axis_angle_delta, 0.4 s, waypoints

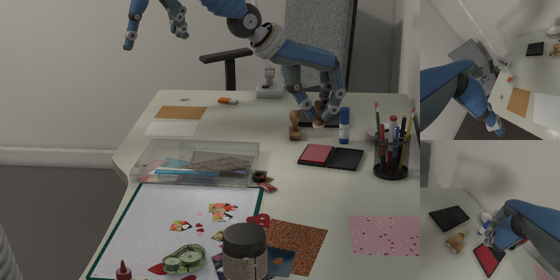R 910 -376 861, 15 -8 -99, 90 -40 17, 1, tips 27 60 198, 37 86 199, 6 88 200, -22 82 194. L 760 149 971, 0 0 -100, -100 0 0, 154, tips 26 17 196, 37 -167 199, 7 -168 200, -22 -169 194. Camera -227 -1596 1520, 51 76 -41, 82 -57 -5

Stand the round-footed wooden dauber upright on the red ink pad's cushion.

right position: -3.3 -3.4 -3.4; rotation: -0.27 0.55 -0.79 1.7; gripper: 0.0; thumb: -0.2 0.4 -0.1; index: 0.0 0.1 0.0; middle: 0.0 -0.3 -0.1; ring: 0.0 0.0 0.0
left position: 0.0 0.0 0.0; rotation: 0.83 -0.51 0.25 0.1
